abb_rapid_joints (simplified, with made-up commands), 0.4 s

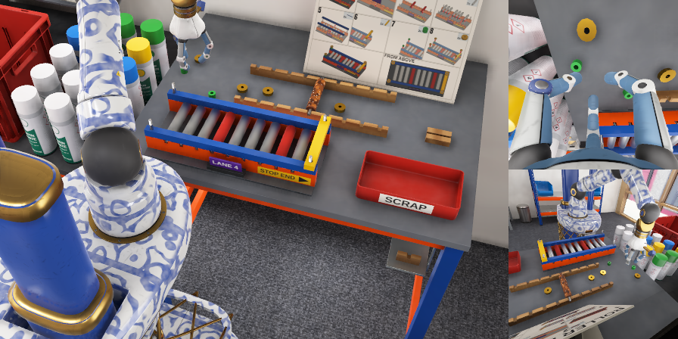R joints -34 56 -39 74 36 62 110, 612 124 63, -1 0 -100, -48 -88 1, 40, tips 0 -28 147, 24 14 147, -24 14 147. Torso joints 538. Base. Camera -529 -518 1077, 61 25 -75, 36 -93 -1
MoveAbsJ [-34.5,56.1,-38.6,74.4,35.6,62.2,110.4], v10, fine, tool0;
g_MoveTo 40.1;
Set_thumb [0.0,-28.0,146.6];
Set_index [24.1,14.2,146.6];
Set_middle [-24.4,14.2,146.7];
Set_torso [538.2];
Set_base [0.0,0.0,0.0];

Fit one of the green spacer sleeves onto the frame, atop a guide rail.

MoveAbsJ [-35.0,60.9,-37.9,67.5,36.8,63.4,116.8], v100, fine, tool0;
g_MoveTo 40.4;
Set_thumb [0.0,-28.2,146.6];
Set_index [24.4,14.3,146.7];
Set_middle [-24.7,14.4,146.8];
